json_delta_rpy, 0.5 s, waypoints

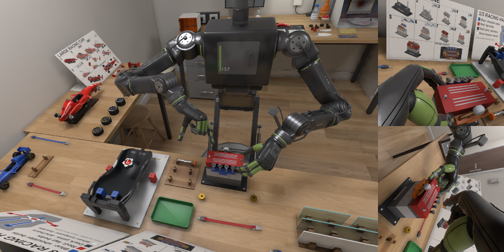R 445 -117 200, 55 3 -84, 1 100 4, 71, tips 15 -12 123, 16 105 124, 6 43 75, -10 40 66, -22 39 60. L 464 46 125, -4 -78 -62, -100 5 0, 50, tips 15 -14 124, 24 -79 125, 6 -79 125, -10 -42 57, -22 -41 51. Base. Camera 950 29 751, -70 -23 -68, -22 97 -10

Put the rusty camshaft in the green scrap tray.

{"right": {"position": {"x": -0.2, "y": 0.3, "z": 0.2}, "thumb": {"thumb_x": 0.0, "thumb_y": 0.1, "thumb_z": 0.1}, "index": {"index_x": 0.3, "index_y": -0.2, "index_z": 0.3}, "middle": {"middle_x": 0.0, "middle_y": 0.0, "middle_z": -0.1}, "ring": {"ring_x": 0.0, "ring_y": -0.2, "ring_z": -0.4}, "little": {"little_x": 0.2, "little_y": -0.1, "little_z": 0.1}}, "left": {"position": {"x": 0.1, "y": -0.6, "z": 8.3}, "rotation": {"roll": -1.8, "pitch": 0.6, "yaw": 0.0}, "grip": 0.37, "thumb": {"thumb_x": 3.4, "thumb_y": -35.9, "thumb_z": -10.1}, "index": {"index_x": -1.8, "index_y": 19.7, "index_z": -3.9}, "middle": {"middle_x": -0.6, "middle_y": 18.5, "middle_z": -5.0}, "ring": {"ring_x": -0.8, "ring_y": -0.7, "ring_z": -0.7}, "little": {"little_x": 0.3, "little_y": -0.1, "little_z": -0.2}}, "base": {"forward": -0.2, "left": 0.1, "turn_left": 0.0}}
